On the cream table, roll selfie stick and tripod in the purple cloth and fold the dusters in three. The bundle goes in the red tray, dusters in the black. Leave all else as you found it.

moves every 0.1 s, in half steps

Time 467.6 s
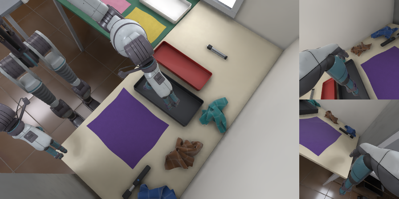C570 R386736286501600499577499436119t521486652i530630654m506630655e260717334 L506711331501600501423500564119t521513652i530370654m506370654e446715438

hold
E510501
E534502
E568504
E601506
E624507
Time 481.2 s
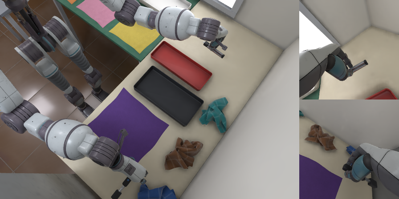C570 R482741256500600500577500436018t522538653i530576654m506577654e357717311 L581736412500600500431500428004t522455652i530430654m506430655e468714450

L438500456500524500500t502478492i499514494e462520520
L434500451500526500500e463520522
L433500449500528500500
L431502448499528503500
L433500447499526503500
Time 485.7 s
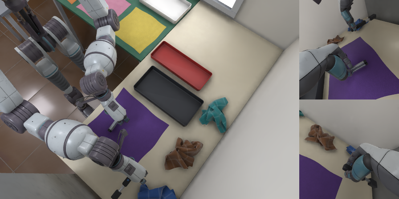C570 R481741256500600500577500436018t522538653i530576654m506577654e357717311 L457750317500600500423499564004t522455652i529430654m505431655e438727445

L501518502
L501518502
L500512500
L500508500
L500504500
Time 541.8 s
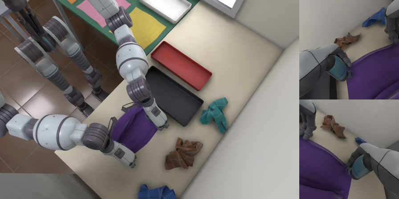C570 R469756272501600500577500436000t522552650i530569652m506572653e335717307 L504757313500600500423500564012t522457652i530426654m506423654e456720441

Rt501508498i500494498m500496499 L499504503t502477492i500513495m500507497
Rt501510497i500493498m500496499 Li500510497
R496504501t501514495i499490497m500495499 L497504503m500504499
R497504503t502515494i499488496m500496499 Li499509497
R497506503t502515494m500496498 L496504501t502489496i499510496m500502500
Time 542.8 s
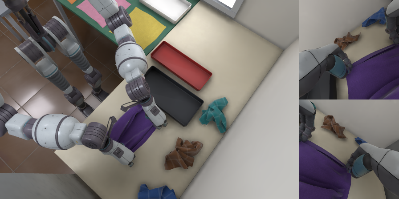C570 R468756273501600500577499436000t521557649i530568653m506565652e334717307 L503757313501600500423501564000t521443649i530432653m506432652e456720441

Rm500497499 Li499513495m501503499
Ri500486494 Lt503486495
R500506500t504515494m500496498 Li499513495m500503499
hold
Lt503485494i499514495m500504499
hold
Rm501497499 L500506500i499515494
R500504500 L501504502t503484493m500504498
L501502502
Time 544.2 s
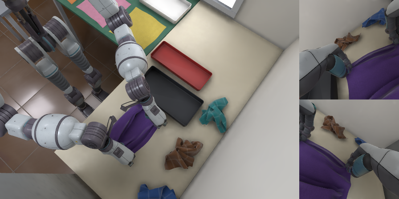C570 R468755273500600500577500436000t521557650i531568654m506563652e334717307 L503756314500600500423500564000t521444650i529432654m505434652e456720442

R499494503 L498492501
R498492501 L496492501
R497492503 L497492503
R497488503 L497490503
R497488503 L497490503
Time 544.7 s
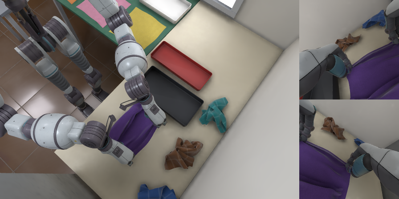C570 R468752274500600500577500437000t521557650i531568654m506563652e334716307 L502753314500600500423500564000t521443650i529432654m506434652e456720442

R497488503 L495488504
R495488504 L495488504
R495488504 L495486504
R495488504 L497488503
R495486504t502512495i498487495m500498499 L495486504
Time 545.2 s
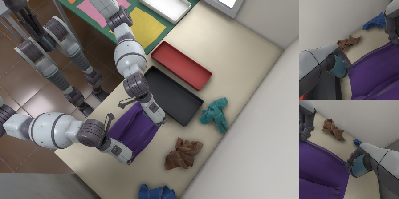C570 R467749274500600500577500436000t521557650i531568654m506563652e333716306 L501750315500600500423501564000t520443650i529432654m506435652e456720442

R494486506t501504498i499492498m499501501 L494486506t501508503i501499501m500497503
R490484508t500497500i499497499m499503501 L490482508t501505503i501503501m500500503
R489482510t500492502i500501500m499504502 L489484510m500501502
R488480508 L487482511i500503499m500501500
R488480508m500502501 L487482511t502489496i500509496m500504498
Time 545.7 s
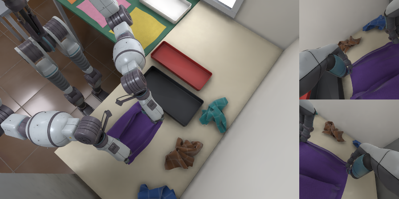C570 R465745276500600500577500436000t521552651i530568654m505567654e332716306 L499746316500600500423501564000t520449653i530433655m506435655e456720443

R488484508t500494501i500502501m500500501 L491484510t503485495i500511496m501505498
Rt500499501i500498501m500497500 L495490504t502494498i500505498m500502499
R499498503t500500501i500497501 Lt501499500i499502499m500499500
Ri500495500 Li499502499m500499500
Rt500502500
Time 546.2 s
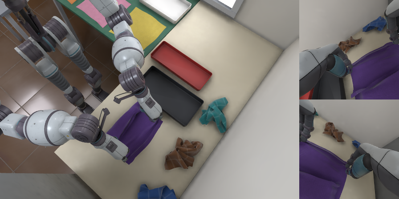C570 R463742277500600500577500436000t521548653i530567655m505565654e330716306 L497743318500600500423500564000t520448653i530434654m506435654e456720444

Rt500498500i500503499m501505500 Lt501499499i500502499
R501502497i499504499 L502502499t501502500i500499500m500498500
R503506497 L503506497t500505500i501497500m500496500
R505508496t501496500i500504500m500504500 L505508496t500509501i500494501m500492501
R507510495i500504500m500504500 L505510496t500506500i500497500m500496500
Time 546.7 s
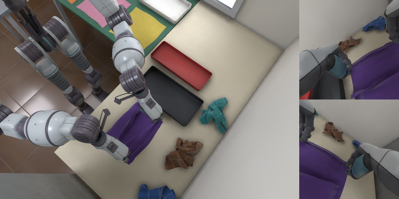C570 R464743277500600500577500436004t521546653i530570654m506570654e331716306 L498744317500600500423500564001t520453653i530430655m506431654e456720444

R508510493t500495500i500505500m500505500 L505510496t501506500i500495500m500495500
R506510494 L505510496t501502500i500498500m500498500
R506510494t500495500i500505500m500505500 L505510496t501505500i500495500m500495500
R507510495 L505510496t500503500i500497500
R507510495t500494500i500506500m500506500 L503510497t500506500i500495500m500494500
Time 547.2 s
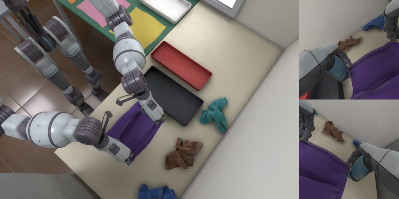C570 R466745275500600500577500436018t521539653i530577654m506577654e333716306 L499746316500600500423500564015t521460653i530424655m506425654e456720443

R507510495t500497500i500503500m500503500 L505510496t500502500i500498500m500497500
R506510494t500495500i500505500m500505500 L504510494t500505500i500495500m500495500
R506510494 L504510494t500503500i500497500m500497500
R506510494t500494500i500506500m500506500 L505510496t500506500i500494500m500495500
R505510496t500497500i500503500m500503500 L505510496t500503500i500498500m500498500
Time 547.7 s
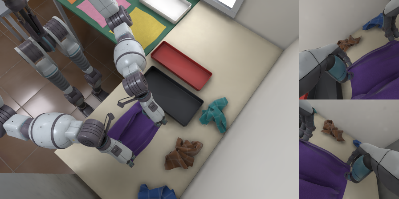C570 R467748274500600500577500437031t521533653i530584654m506584654e334716306 L500749315500600500423500564027t521466653i530418655m506418654e456720442

R504514499t500495500i500504500m500504500 L503512497t500505500i500495500m500495500
R502516499 L501516497t500505500i500495500m500495500
R502518499 L500518500
R500518500 L500518500
R500520500 L500518500
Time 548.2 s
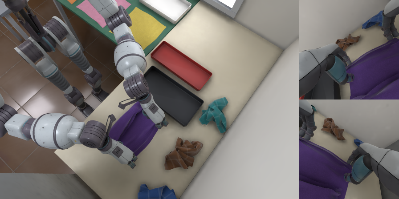C570 R468751273500600500577500437040t521528653i530588654m506588654e334717307 L501753315500600500423500564039t521472653i530412655m506412654e455721442

R500520500 L500520500
R500520500 L500520500
R500516500 L500518500
R500514500 L501514502
R500508500
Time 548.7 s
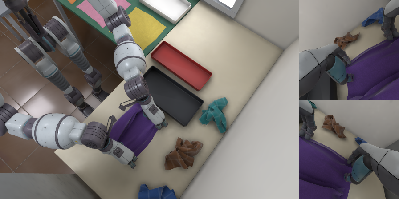C570 R468756273500600500577500437040t521528653i530588654m506588654e334717308 L501757315500600500423500564040t521472653i530412655m506412654e454721443

L501504502
Ri500501501m500501501
L500504500
Li499500500
Rt500501500i500499500m500499500 Lt501499500i499502500m500501500
Rt501502500i500498500 L500504500t501497500
Rt501507499i500495499m500498499 Lt501491499i500506499m500502500
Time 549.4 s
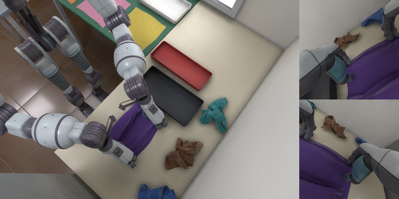C570 R468756274501600500577499436039t521528653i530587655m506587654e333717308 L501757315501600499423501564038t521471653i529413655m506413654e454721443

Rt501512498i500492498m500496499 Lt501486497i500509498m500504499
Rt501516497i500489498m500494499 Lt501484497i500511498m500505499
R500504500t502518495i500487497m500493498 Lt501488497i500508498m500505499
Ri500490498m500494499 Lt501492499i500506499m500504500
Rt500506499i500495499m500496500 Lt499512504i501493503m500499502
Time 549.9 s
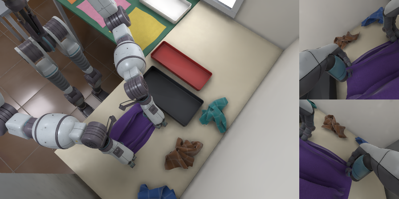C570 R468756274500600500577500437005t524550648i530572651m506579652e333717308 L501758315500600500423500564010t523453649i529425652m506419653e454721443

Rt498485506i500510504m500504503 Lt498512504i500493503
R498500501t498486505i500508503m500504502 L498502501i500494502m500499502
R498502501i500507502m500502502 Lt500502500i500499500m500501500
Rt500496501i500504501 Lm500503500
Rt500499501i500501501 Lt500499500i500502500
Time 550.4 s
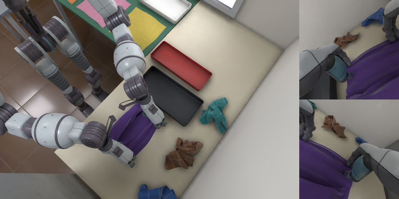C570 R468756274501600500577500437021t522538653i530578654m506580654e333717308 L501757315501600500423501564024t521464653i530420654m506419654e454721443

Ri500502500m500501500 Lt500497500i500501500m500501500
Rt500506499i500498500m500499500 Lt501489498i500506499m500502499
Rt501511497i500494498m500497499 Lt502481495i500511497m500505498
Rt501512497i500493498m500496499 Lt502483495i500511497m500506498
Rt501514495i500491497m500495498 Lt501487496i500509498m500505499
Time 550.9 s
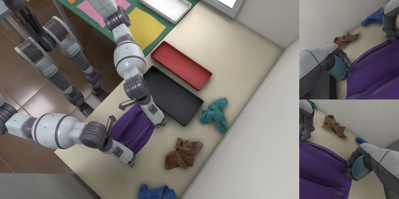C570 R468756274500600500577500437008t522547651i530574653m506577653e333717308 L501758315500600500423500564000t523448649i530430652m506425653e453721443

Rt501511496i500493498m500496499 Lt500494498
R498502501t501507498 L499502503t500496499i500503499
Rt500504499 Lt500499500i500502499
Rt500503500i500497500 Lt499502501i499500500m500500501
Rt500500501i500498500m500500501 Lt499504502i500499501m500499501
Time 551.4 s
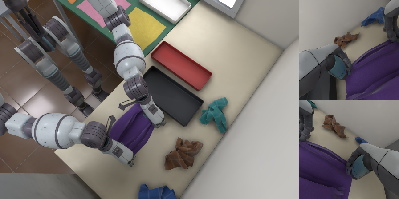C570 R468756274500600500577500437000t522552650i530571652m506573652e333717308 L501757315500600500423500564000t522449650i530430653m506427653e453721443

Rt500498501i500500501m500501501 Lt499505502i500498501
Rt500496501m500501501 L500502500m500499501
Rt499496502i500501501m500501501 Lt500504501
Rt499496502i500502501 Li500498501m500499501
Rt499491502i500507502m500503502 Lt500504501i500498501
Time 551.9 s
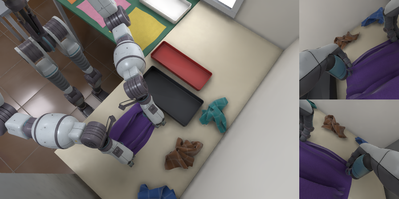C570 R468756274500600500577500437004t522548652i530571653m506574653e333717308 L501757315500600500423500564005t522453652i530428653m506427654e453721443

Rt499490502i500508502
Rt500490501i500508501m500503501 Li500498501
Rt500493501i500506501m499503501
hold
Rt500496501
Rm500502501
R500508500t500502500i500498500m500499500 Lt500502501
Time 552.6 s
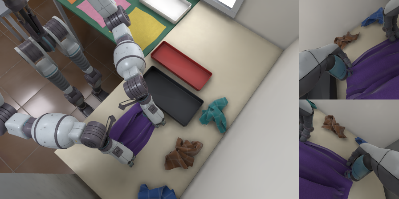C570 R467756274501600500577500437019t521538654i530578655m505576655e333717308 L500757315500600500423501564008t522455652i530428654m506427654e453721443

R500510500t501507498i500496499m501498499 L502508499
Rt501516495i500491497m501495498
Rt503525492i500486495m501492497 Lt500497499i500502499m500501499
Rt502521493i500487496 Lt501492497i500505498m500503499
Lt501490497i500507498m500504499
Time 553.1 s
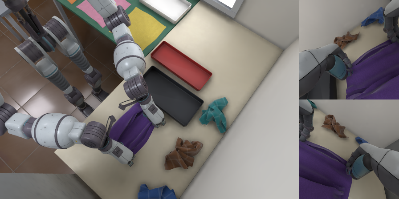C570 R467756274500600500577500437000t522552650i530570652m506569652e333717308 L500757315500600500423500564004t522453652i530430653m506427653e453721443

Rt502514495m500498500 Lt502486496i500508498m500505499
Ri499490496m500497499 L500506500t502483493i500511496m500505498
Rt502515494i499489496 Lt502481493i499512496m500505498
R500506500i499488496m500497499
Rt503515494 Li499513495
Rm500497499 L500508500t502480492m500502499
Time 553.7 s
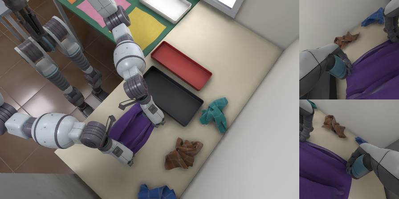C570 R467756274501600500577499437000t521553650i529569653m506567652e333717308 L500757315500600499423501564000t522449651i529431653m506435651e453721443

Rt503516494m500497499 Li500514494
Ri500488495
Rm500496499 Li500514495
hold
Rt503516494i500487496
Ri500487495 Lm501502500
Rt503517493
Ri499486495m500496498 Li499514494
Lm500503499
hold
Rt503518493 Lt503480492
L500506500m500502499
R500506500m501495499
R500504500m501495498 L500504500
R500502500i499486494 L500500500
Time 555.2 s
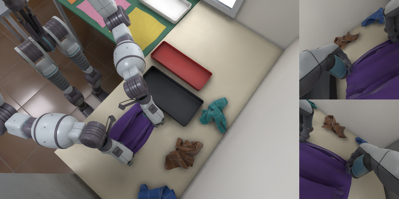C570 R467756274501600500577500436000t521553651i530569654m506565653e333717308 L500757315500600499423501564000t521449651i530432654m506435652e453722443

R500498500t503519492i499485494 L500496500
R500494500m500495498 L500494500
R500492500 L500492500
R500492500 L500492500
R501494502 L500494500
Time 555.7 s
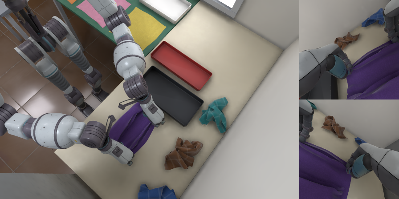C570 R467754274500600500577500437000t521553651i529568654m506565653e333717308 L500756315500600500423500564000t521449651i530431654m506435652e454721443

R499492503 L498492501
R499492503 L498492501
R496492501 L496492501
R497492503 L497492503
R497492503 L497492503
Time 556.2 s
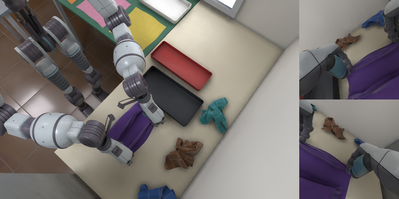C570 R467752274500600500577500436000t521553651i529568654m506565653e333717307 L500753315500600500423501564000t521449651i530431654m506435652e454721443

R497490503 L497492503
R497490503 L496492501
R497492503 L496492501
R496494501 L498492501
R498496501
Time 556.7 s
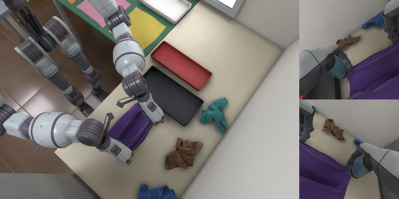C570 R466749275500600500577500436000t521553651i529568654m506565653e333717307 L499750316500600500423500564000t521449651i530431654m506435652e454721443

L501498502
hold
hold
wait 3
L498504501
hold
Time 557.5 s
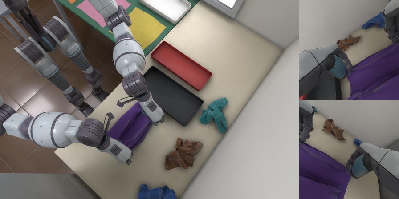C570 R466749275500600500577500436000t521553651i529568654m506565653e333717307 L500750316500600500423500564000t521449651i530431654m506435652e454721443

hold
hold
hold
R498500501 L498500501e507496502
R498498501 L498498501
R495496504 L497494503
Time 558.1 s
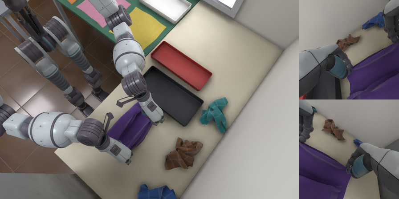C570 R466749275500600500577500436000t521553651i529568654m506565653e333717307 L499750316500600500423500564000t521449651i530431654m506435652e455721444

R494494506 L496494506
R492492507 L494492506
R492488507 L492490507
R492490507 L492490507
R490490508 L492490507
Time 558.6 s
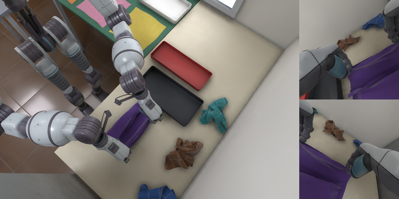C570 R464747277500600500577500436000t521553651i529568654m506565653e331717307 L497748318500600500423500564000t521449651i530431654m506435652e455721445

R490490508 L492490507
R492490507 L492490507
R492492507 L492490507
R490490508 L492490507
R490490508 L492490507
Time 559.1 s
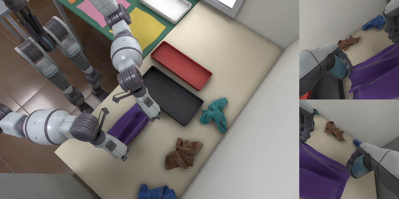C570 R462744279500600500577500436000t521553651i529568654m506565653e329717307 L495745320500600500423500564000t521449651i530431654m506435652e454721446

R490492508 L490492508
R488494508 L488492508
R489494510 L489494510
R489492510 L489494510
R489494510e490498497 L489494510
